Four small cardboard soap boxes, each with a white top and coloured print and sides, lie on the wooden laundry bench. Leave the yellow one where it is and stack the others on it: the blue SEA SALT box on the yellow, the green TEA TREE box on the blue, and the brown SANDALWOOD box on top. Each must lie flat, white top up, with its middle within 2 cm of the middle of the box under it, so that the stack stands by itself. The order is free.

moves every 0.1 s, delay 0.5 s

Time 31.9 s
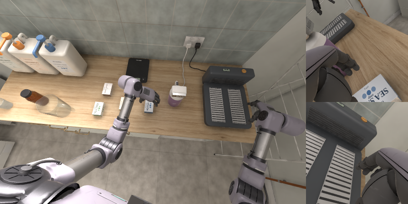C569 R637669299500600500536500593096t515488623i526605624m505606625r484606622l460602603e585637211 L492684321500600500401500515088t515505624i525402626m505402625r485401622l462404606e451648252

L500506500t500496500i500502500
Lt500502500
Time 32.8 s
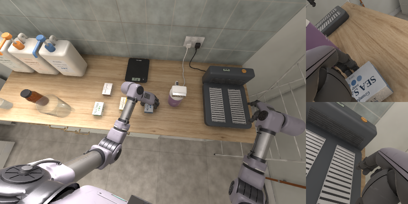C569 R637669299500600500536500593096t515488623i526605624m505606625r484606622l460602603e585637211 L492699321500600500401500514076t515498625i525408626m505408625r485408622l462408608e450649251

Lt500497500i500504500m500505500r500505500l501506500
Lt500497500i500504500m500505500r500505500
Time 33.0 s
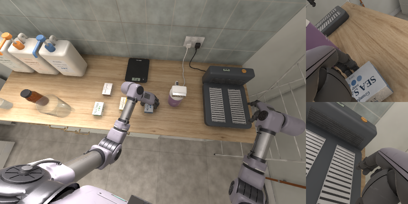C569 R637669299500600500536500593096t515488623i526605624m505606625r484606622l460602603e585637211 L492699321500600500401500514073t515497625i525409626m505410625r485409622l463409608e450649251

Lt500496500i500504500m500505500r500505500l501505500
Li500504500m500505500r500505500l501506500
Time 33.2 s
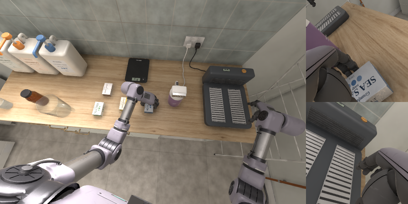C569 R637669299500600500536500593096t515488623i526605624m505606625r484606622l460602603e585637211 L492699321500600500401500514068t515495625i524412626m505413625r486413622l463412609e450649251

Lt500496500i500505500m500505500r500505500l501506500
Lt500501500i500505500m500499500r500505500l501505500
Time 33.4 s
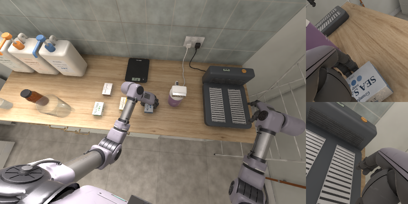C569 R637669299500600500536500593096t515488623i526605624m505606625r484606622l460602603e585637211 L492699321500600500401500514063t515493625i524414626m505416625r486416622l464415609e450649251

Lt500499500i500501500m500501500r500501500l500502500
Lt500492499i500502499m500501499
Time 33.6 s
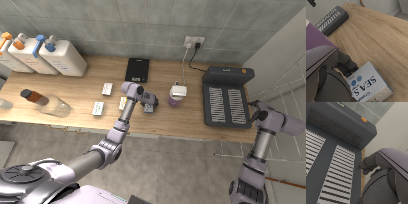C569 R637669299500600500536500593096t515488623i526605624m505606625r484606622l460602603e585637211 L492699321500600500401500514059t515491625i524417626m505418625r486419622l465418609e450649251

Lt500486499i500503499m500504499r500501500
L500497500t500485499i500505499r500501500
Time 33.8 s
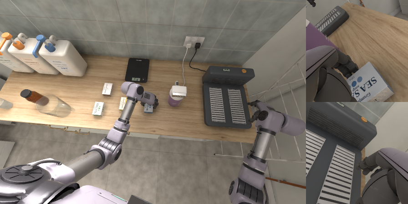C569 R637669299500600500536500593096t515488623i526605624m505606625r484606622l460602603e585637211 L492699321500600500401500514056t515490625i524419626m505420625r486421622l465422609e450649251

L500489500t500485499i499507500m500506500
L493482501i499508500l500502500
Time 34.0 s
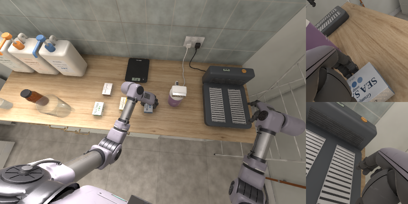C569 R637669299500600500536500593096t515488623i526605624m505606625r484606622l460602603e585637211 L492699321500600500401500514056t515492625i523420626m505421626r487423622l466425609e450649251

L482477502t500486499m500506499
L468478503
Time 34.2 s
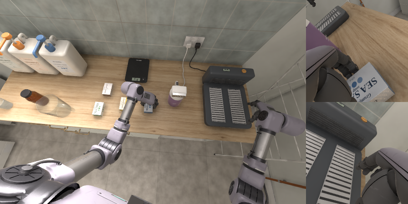C569 R637669299500600500536500593096t515488623i526605624m505606625r484606622l460602603e585637211 L492699321500600500401500514055t515490624i524420625m505421625r486423622l466425609e450649251

L457482504
L451489504
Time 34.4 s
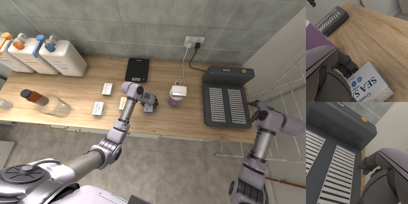C569 R637669299500600500536500593096t515488623i526605624m505606625r484606622l460602603e585637211 L492698321500600500401500514054t515489624i524420625m505421625r486422622l466425609e450649251

L449492505
L451494504
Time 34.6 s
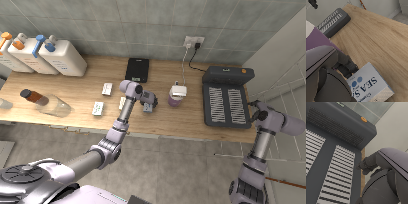C569 R637669299500600500536500593096t515488623i526605624m505606625r484606622l460602603e585637211 L491694321500600500401500514053t515489625i523420626m505421626r486422622l466425609e449649251

L456496504
L464497503
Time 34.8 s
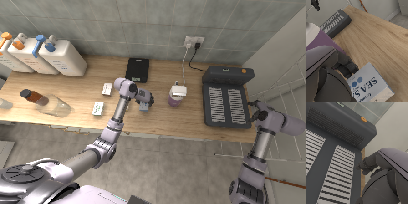C569 R637669299500600500536500593096t515488623i526605624m505606625r484606622l460602603e585637211 L483689322500600501401500514053t515490625i523421626m505422626r486423622l466425609e443649251

L473498502499500500500
L484498502
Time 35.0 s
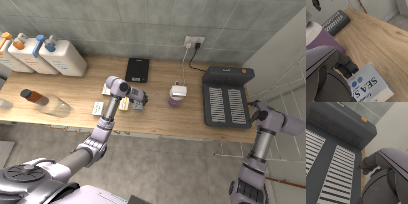C569 R637669299500600500536500593096t515488623i526605624m505606625r484606622l460602603e585637211 L473687323500600500401500514053t515490625i523421626m505422626r487423622l466425609e433649253

hold
L499500500
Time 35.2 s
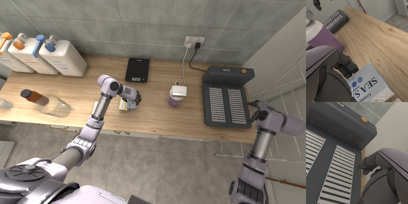C569 R637669299500600500536500593096t515488623i526605624m505606625r484606622l460602603e585637211 L463686324500600500401500514053t515490625i523421626m505422626r487423622l466425609e421647254

hold
hold
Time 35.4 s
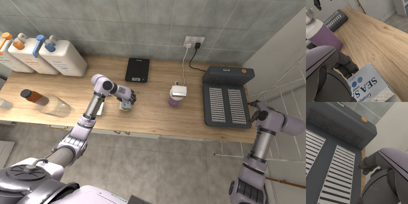C569 R637669299500600500536500593096t515488623i526605624m505606625r484606622l460602603e585637211 L456685324500600500401500514053t515490625i523421626m505422626r487423622l466425609e411645255

L495503501
L492506502501501500500
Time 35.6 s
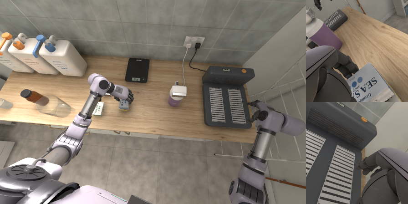C569 R637669299500600500536500593096t515488623i526605624m505606625r484606622l460602603e585637211 L453685325500600500401500514053t515490625i523421626m505422626r487423622l466425609e407643255

L492510502
L496511501500501500500
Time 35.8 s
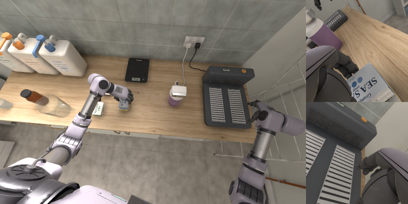C569 R637669299500600500536500593096t515488623i526605624m505606625r484606622l460602603e585637211 L453685324500600500401500514053t515490625i523421626m505422626r487423622l466425609e407643255

L500509500
L500505500500501501500
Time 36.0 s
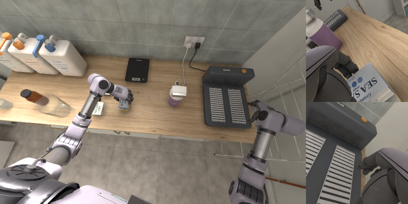C569 R637669299500600500536500593096t515488623i526605624m505606625r484606622l460602603e585637211 L453686325500600500401500515053t515490625i523421626m505422626r487423622l466425609e406643255

hold
hold
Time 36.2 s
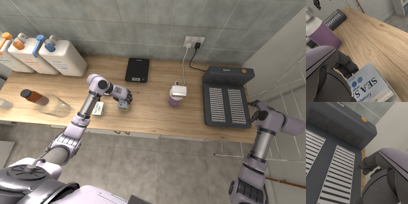C569 R637669299500600500536500593096t515488623i526605624m505606625r484606622l460602603e585637211 L451687325500600501401500515053t515490625i523421626m505422626r487423622l466425609e405642255

hold
Lt500493500i500503500m500502500l500501500
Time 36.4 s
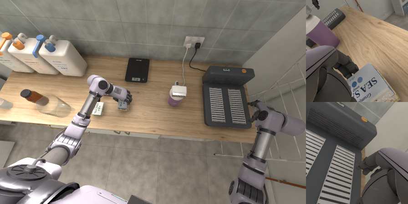C569 R637669299500600500536500593096t515488623i526605624m505606625r484606622l460602603e585637211 L451689325500600500401500516053t515490625i523421626m505422626r487423622l466425609e406643255

L500500500t501500500i500501500m500501500r500501500l500501500
L500498500t500501500i500499500m500499500r500499500l500499500
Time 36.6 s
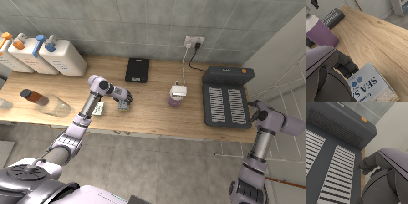C569 R637669299500600500536500593096t515488623i526605624m505606625r484606622l460602603e585637211 L451690325500600500401500516053t515490625i523421626m505422625r487423622l466425609e406643255

L500494500
L500486500t499500500i500499500m500498500r500498500l500498500
L496480499t500501500i500498500r500498500l500498500
L479480496t500505500i500495500m500495500r499494500l499495500
L461485492500499499500t500507500i501491500m500490500r499489500l498489500
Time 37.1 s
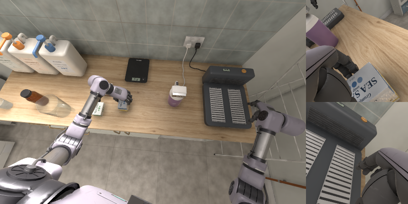C569 R637669299500600500536500593096t515488623i526605624m505606625r484606622l460602603e585637211 L451690325499600500401499517055t516491625i523420626m505422626r487423622l466426609e407643255

L449493489t500509500i501489500m500488500r499487500l497487499
L446500488t500509500i501489500m500488500r499487500l497488498
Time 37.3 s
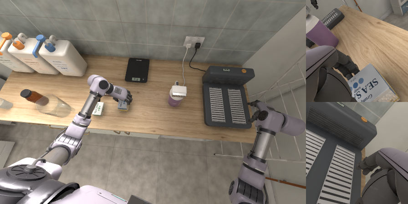C569 R637669299500600500536500593096t515488623i526605624m505606625r484606622l460602603e585637211 L451687325499600500401499517057t515492625i524419626m505420626r486422622l466425609e406642256

L446505489499499500500t500507500i501491500m500491500r499490500l498492498
L446506489
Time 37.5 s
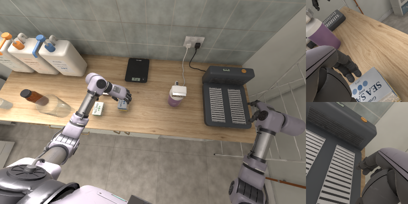C569 R637669299500600500536500593096t515488623i526605624m505606625r484606622l460602603e585637211 L450684325499600500401499517058t515492625i524418626m505420626r486421622l466424609e404642256

L452506490t500501500l499496499
L461505492
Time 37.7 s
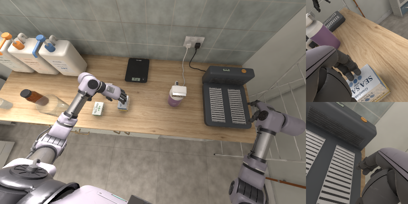C569 R637669299500600500536500593096t515488623i526605624m505606625r484606622l460602603e585637211 L437681322500600501401500516073t515498625i524410626m505411626r485411622l464414609e386632254

L471504494500499499500
L481503496
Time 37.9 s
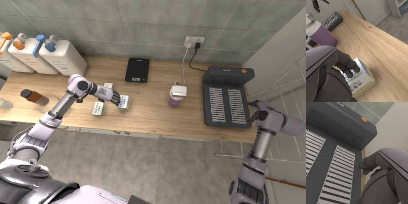C569 R637669299500600500536500593096t515488623i526605624m505606625r484606622l460602603e585637211 L427682320500600500401500516085t515504625i525404626m505405626r485404622l462407608e375622253

L490502498
hold
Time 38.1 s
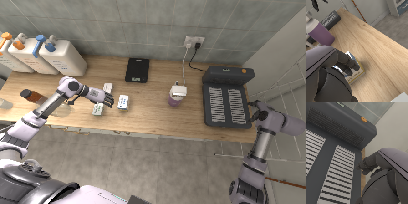C569 R637669299500600500536500593096t515488623i526605624m505606625r484606622l460602603e585637211 L418683318500600500401500515088t515505625i525401626m505403626r485402622l462406607e370616252

hold
hold
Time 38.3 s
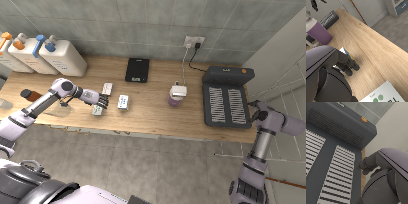C569 R637669299500600500536500593096t515488623i526605624m505606625r484606622l460602603e585637211 L411684317500600500401500515088t515505625i525401626m505402626r485402622l462405607e364608253

L500512501500500501500t500498500i500502500m500503500r500502500l501504502
L500524501t500494500i499505500m500504500r501506500l501505502
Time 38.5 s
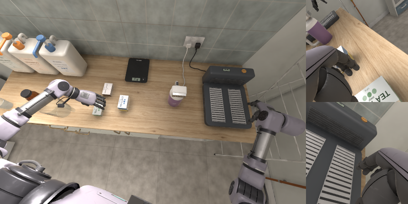C569 R637669299500600500536500593096t515488623i526605624m505606625r484606622l460602603e585637211 L407684316501600500401501515088t515505625i525401626m505402626r485402622l462405607e362603253

L501530500t500491500i499508500r501509500
L500527500t500497500i500503500m500504500r500504500l501503501
L500521501t500497500i500503500m500504500r500504500
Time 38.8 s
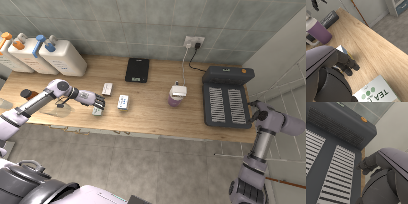C569 R637669299500600500536500593096t515488623i526605624m505606625r484606622l460602603e585637211 L407685316501600500401501515088t515505625i525401626m505402626r485402622l462405607e362603253

L500513500t500498500i500503500m500505500
L500506500i500503500
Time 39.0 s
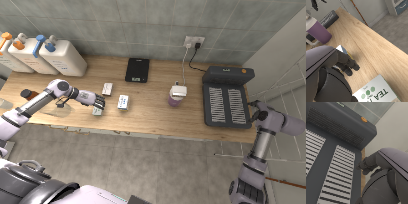C569 R637669299500600500536500593096t515488623i526605624m505606625r484606622l460602603e585637211 L407686316500600500401500515087t515505625i525402626m505403626r485402622l462406607e363605252

Lt500501500i500498500m500500499
Lt500496500i500501500m500501500
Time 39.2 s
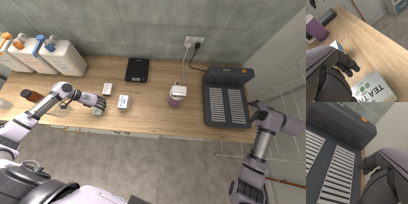C569 R637669299500600500536500593096t515488623i526605624m505606625r484606622l460602603e585637211 L407692316500600500401500514078t515500625i525407626m505406626r485407622l463410609e367613251

Lt500501500i500500499
Li500499500m500501500
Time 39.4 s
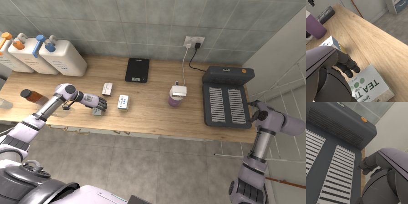C569 R637669299500600500536500593096t515488623i526605624m505606625r484606622l460602603e585637211 L407697316500600500401500514075t515498625i525408626m505408626r485409622l463411609e371618250

Lt500496500i500501500m500503500r500505500l500501500
Lt500500499i500502500m500502500r500501500l501502500
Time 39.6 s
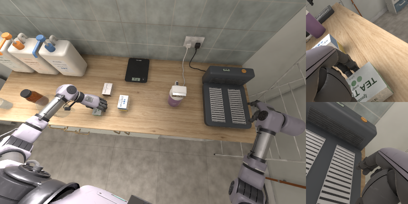C569 R637669299500600500536500593096t515488623i526605624m505606625r484606622l460602603e584637211 L407699316500600500401500514071t515496625i524410626m505411626r485411622l463411609e372619250

Lt500497500m500505500r500504500l501505500
Lt500497500i500504500m500505500r500504500l501505500
Lt500495500i500504500m500505500l501505500
